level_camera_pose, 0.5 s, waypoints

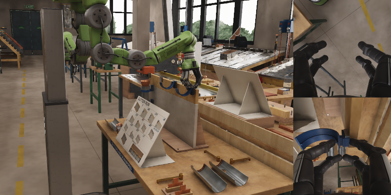R 252 280 1497, 14 98 -16, 92 -7 38, 27, tips 18 -21 145, 18 22 146, -18 8 142, -18 -8 141. L -574 301 2087, 0 100 0, -98 0 22, 66, tips 19 41 146, 18 -41 146, -18 -40 147, -18 41 147. Base. Camera 647, 0 22 97, 100 -2 0
R563570624514598484592493538027t500500500i500500500m500500500r500500500 L357575772500600500402500522066t500500500i500500500m500500500r500500500 B500500500

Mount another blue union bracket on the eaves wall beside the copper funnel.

R562561621513598484592494538034t500496500i500503501m500515505r500484505 L356575772500600500402500522065i500499500
